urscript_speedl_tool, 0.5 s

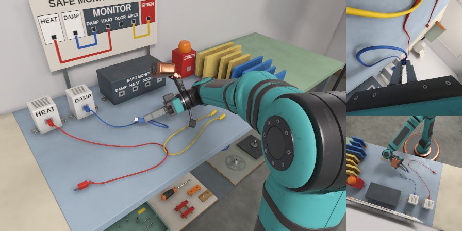R -69 514 634, -90 31 -32, 12 -53 -84, 12. Camera 579, 2 62 78, 100 -4 0

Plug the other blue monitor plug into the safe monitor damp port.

speedl(in_tool([-0.048, -0.054, -0.020, 0.07, -0.32, 0.64]), a=5)
rq_move(240)
